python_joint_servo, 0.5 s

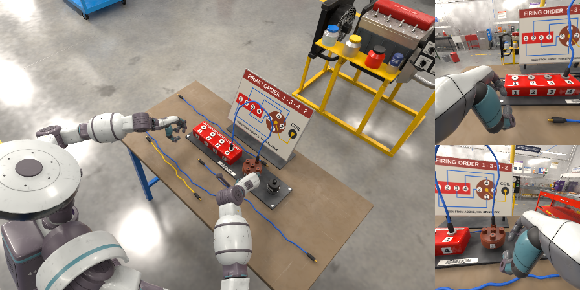R joints 65 48 -52 112 22 -60 86, 786 -150 100, 31 41 -86, 93 -32 19, 15, tips 24 34 133, 26 83 135, 8 54 93. L joints 47 57 -31 115 35 -55 73, 732 284 91, 25 -42 -87, -94 -33 -11, 15, tips 24 -33 133, 26 -83 135, 9 -55 93. Torso joints 483. Base. Camera 173 -640 1369, 41 46 -79, 75 -66 0
right.servo_j([1.139, 0.830, -0.916, 1.954, 0.387, -1.044, 1.499])
right.gripper.move(0.015)
right.move_thumb(0.024, 0.034, 0.133)
right.move_index(0.026, 0.083, 0.135)
right.move_middle(0.008, 0.054, 0.093)
left.servo_j([0.822, 1.002, -0.544, 2.013, 0.620, -0.968, 1.270])
left.gripper.move(0.015)
left.move_thumb(0.024, -0.033, 0.133)
left.move_index(0.026, -0.083, 0.135)
left.move_middle(0.009, -0.055, 0.093)
torso.move(0.483)
base.move(0.000, 0.000, 0.000)

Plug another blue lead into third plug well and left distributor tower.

right.servo_j([1.228, 0.912, -1.037, 1.997, 0.544, -1.057, 1.197])
right.move_middle(0.008, 0.055, 0.093)
left.servo_j([0.772, 1.257, -0.560, 1.988, 0.797, -0.858, 1.043])
left.move_thumb(0.024, -0.034, 0.133)
left.move_index(0.025, -0.083, 0.135)
left.move_middle(0.009, -0.055, 0.092)
torso.move(0.484)
